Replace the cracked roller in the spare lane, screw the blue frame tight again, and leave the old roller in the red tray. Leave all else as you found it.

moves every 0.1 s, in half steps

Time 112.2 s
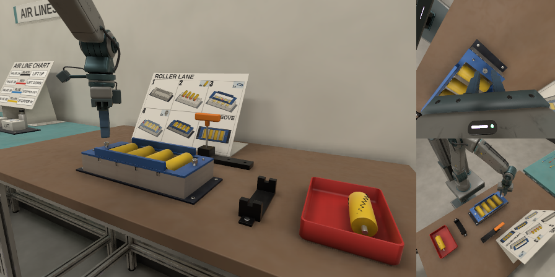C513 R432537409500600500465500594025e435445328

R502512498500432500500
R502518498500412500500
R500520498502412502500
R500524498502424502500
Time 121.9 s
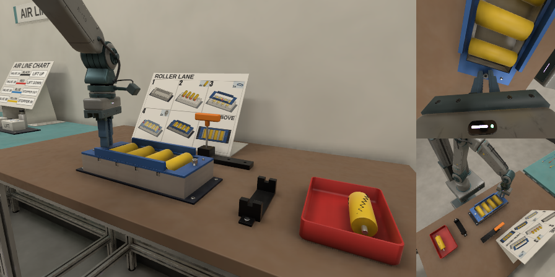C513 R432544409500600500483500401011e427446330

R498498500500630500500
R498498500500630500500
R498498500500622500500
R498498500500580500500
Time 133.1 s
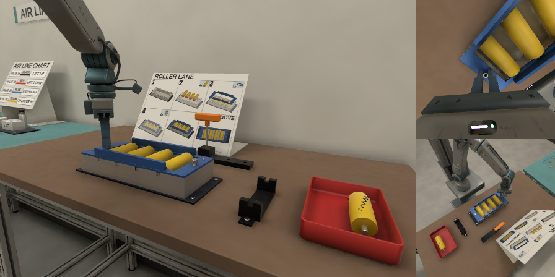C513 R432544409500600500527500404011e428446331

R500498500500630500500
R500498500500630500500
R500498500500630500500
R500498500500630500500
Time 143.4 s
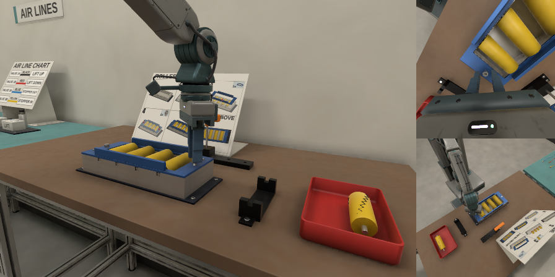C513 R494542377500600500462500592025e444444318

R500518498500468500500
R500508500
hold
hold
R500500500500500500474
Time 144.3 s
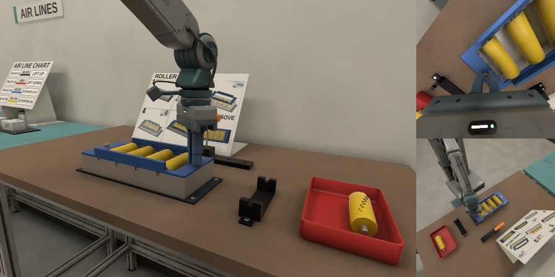C513 R494544377500600500453500588011e444444318

R500500500500530500500
R500500500500560500500
R500500500500592500500
R500500500500616500500
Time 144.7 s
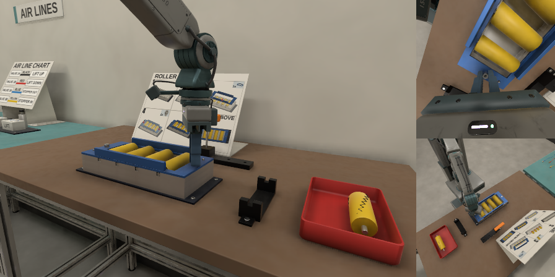C513 R494544377500600500489500599012e444444319

R500500500500624500500
R500500500500626500500
R500500500500626500500
R500500500500626500500
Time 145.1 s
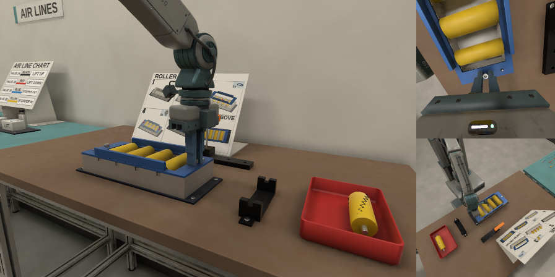C513 R494544377500600500569500573012e443444320

R500500500500626500500
R500500500500626500500
R500500500500626500500
R500500500500626500500
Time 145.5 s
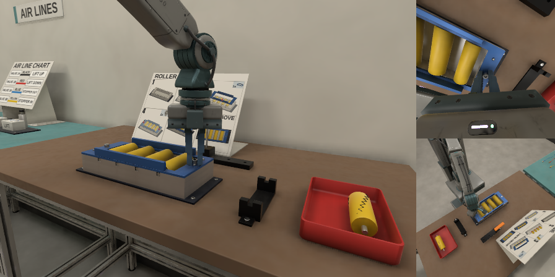C513 R494544377500600500600500495012e442444321

R500500500500626500500
R500500500500626500500
R500500500500626500500
R500500500500626500500
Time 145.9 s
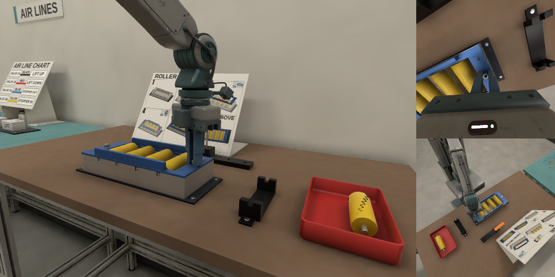C513 R494544377500600500561500421011e441444322

R500500500500626500500
R500500500500626500500
R500500500500626500500
R500500500500626500500
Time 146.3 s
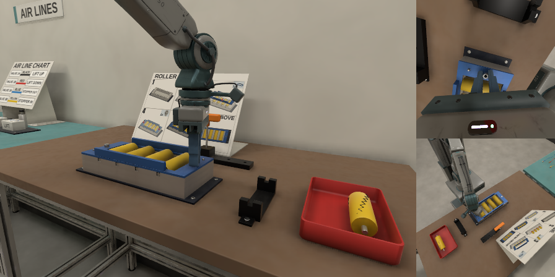C513 R494544377500600500479500402011e440444323

R500500500500624500500
R500500500500624500500e487502513
R500500500500626500500
R500500500498626500500
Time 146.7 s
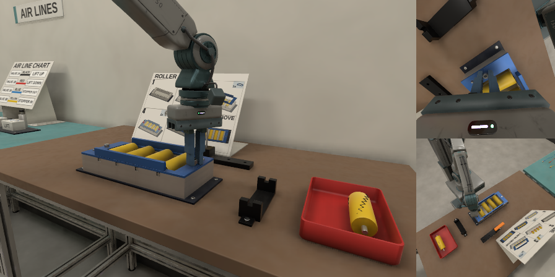C513 R494544377500600500412500453011e437444325

R500500500500626500500
R500500500500600498500
R500500500500554498500
hold
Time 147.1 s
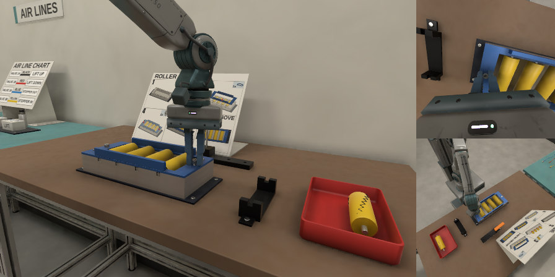C513 R494544377500600500401500517011e436445326

R500500500500502500500
hold
R500500500500492500515
R500500500500450500511
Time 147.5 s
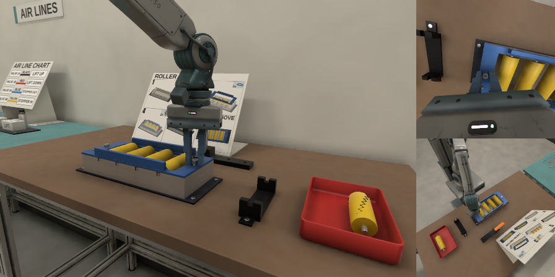C513 R494544377500600500401500516027e436445326

R500498500500404500500
R500498500500376500500
R500498500500370500500
R500500500498370500500
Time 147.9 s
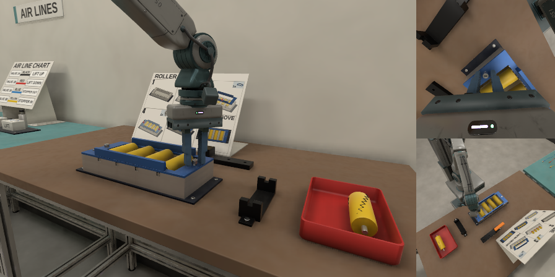C513 R494544377500600500416500445022e438444324

R500500500498370502500
R500500500500370502500
R502500498500370502500
R500500498500370500500
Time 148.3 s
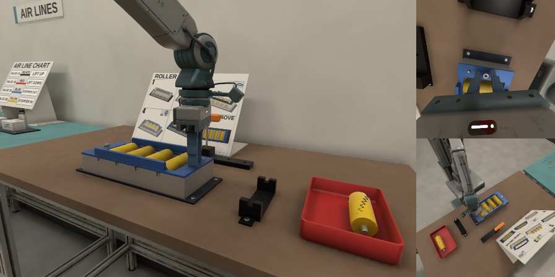C513 R494544377500600500491500400022e439444323

R500500500500370500500
R500500500500370500500
R500500500500370500500
R500500500500370500500
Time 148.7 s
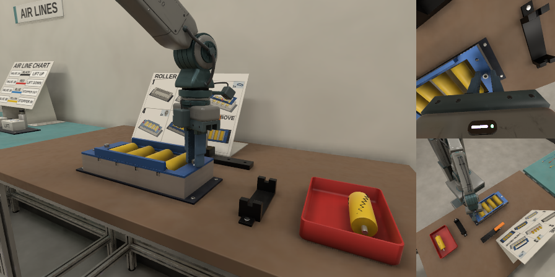C513 R494544377500600500572500431022e441444322

R500498500500370502500
R502498500500370500500
R500500500500370500500
R500500500500370500500
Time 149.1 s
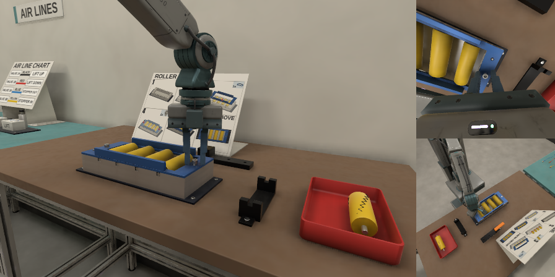C513 R494544377500600500599500513022e442444320

R500500500500370500500
R500500500500370500500
R500500498500370500500
R500498500500370500500
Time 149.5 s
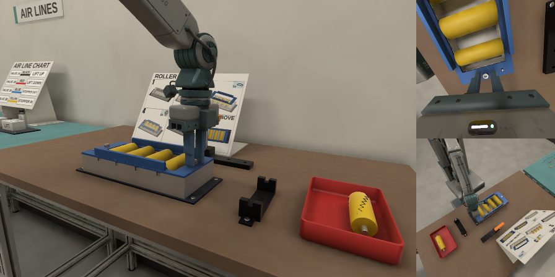C513 R494544377500600500552500585022e443444319

R500498500500370500500
R500500500500370500500
R500500498500378500500
R500500500500420500500
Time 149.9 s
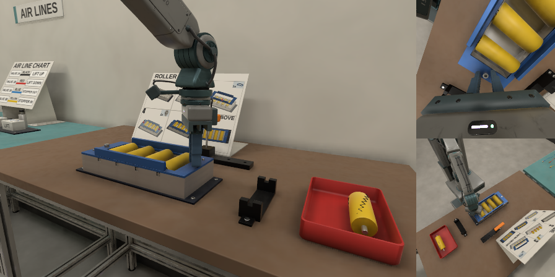C513 R494544377500600500467500595022e444444319

R500500500500466500500
hold
hold
hold
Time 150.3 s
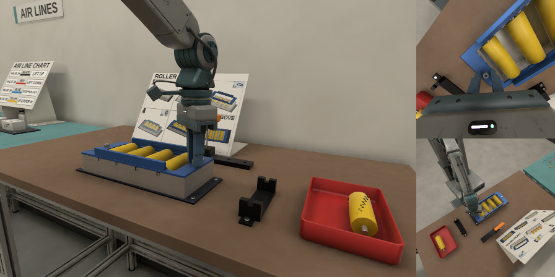C513 R494544377500600500454500589022e445444318

R500500500500550500477
R500500500500600500500
R500500500500628500500
R500500500500630500500
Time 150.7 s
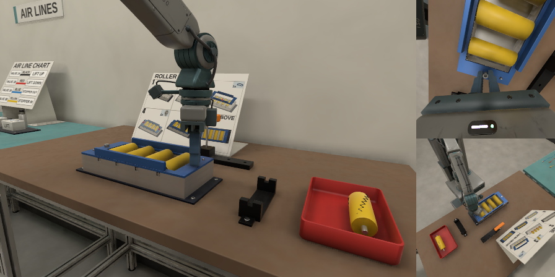C513 R494544377500600500517500599012e444444319

R500500500500630500500
R500500500500630500500
R500500500500630500500
R500500502500630500500
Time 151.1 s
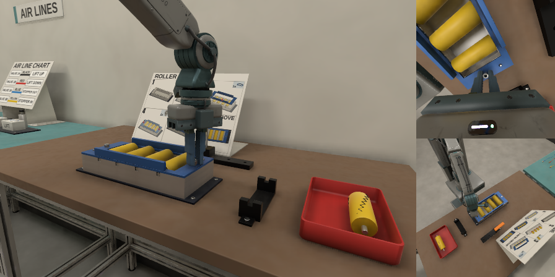C513 R494544377500600500587500549012e443444320

R500500502500630500500
R500500502500630500500
R500500502500630500500
R500500502500630500500
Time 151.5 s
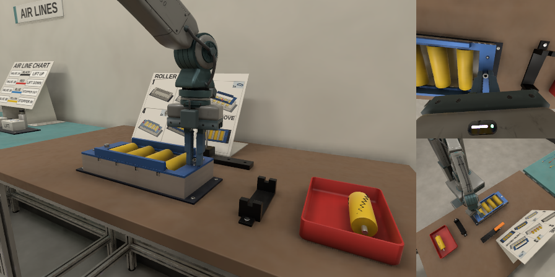C513 R494544377500600500593500462012e442444321

R500500502500630498500
R500500502500630498500
R500500502500630500500
R500500502500630500500
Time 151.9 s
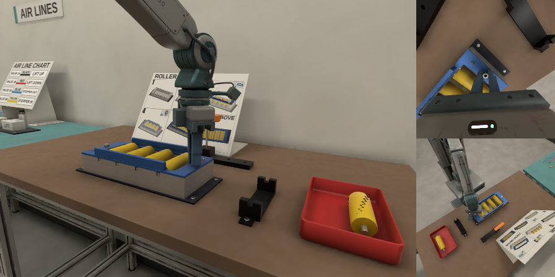C513 R494544377500600500528500404011e441444322

R500500502500630500500e489502511
R500500502500630500500
R500500500500630500500
R500500500500630498500
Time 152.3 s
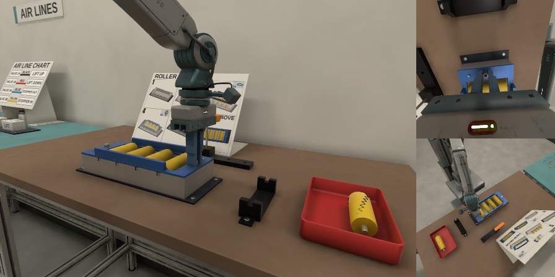C513 R494544377500600500443500418011e439444324

R500500500500630498500
R498500500500630500500
R498500500500630500500
R498500500500622500500
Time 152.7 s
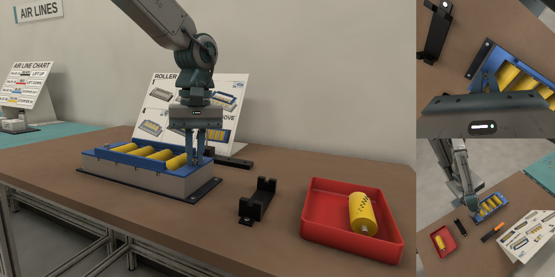C513 R494544377500600500400500493011e437445325

R498500500500580500500
R498500500500534500500
hold
hold
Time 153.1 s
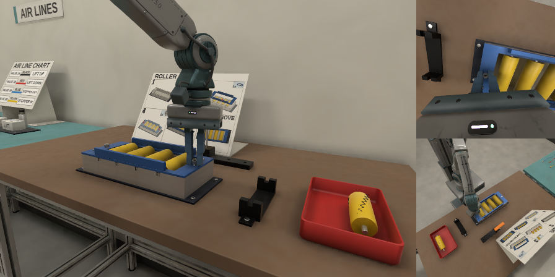C513 R494544377500600500402500518011e436445326

R498500500500450500515
R498500500500400500511
R498500500500370500500
R500498500500368500500
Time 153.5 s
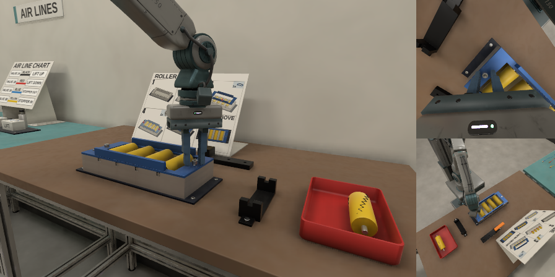C513 R494544377500600500411500455022e437445325

R500498500500370502500
R502500500500370502500
R502500498500370500500
R500500498500370500500
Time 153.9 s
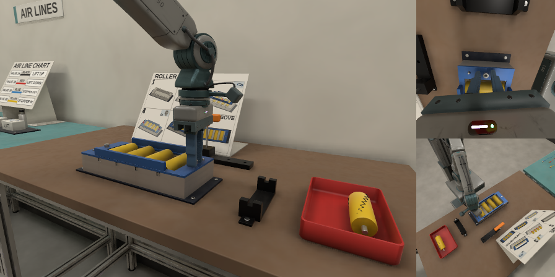C513 R494544377500600500480500402022e439444323

R500500498500370500500
R502500500500370500500
R502500500500370500500
R500498500500370500500
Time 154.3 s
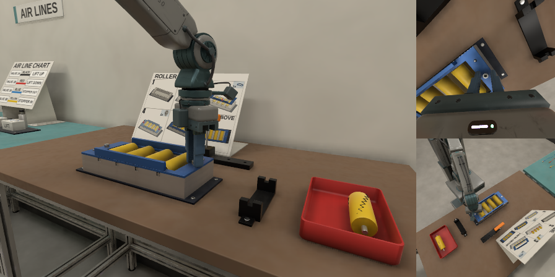C513 R494544377500600500564500423022e441444322

R500500500500370500500
R500498500500370500500
R500500500498370500500
R500500500498370500500
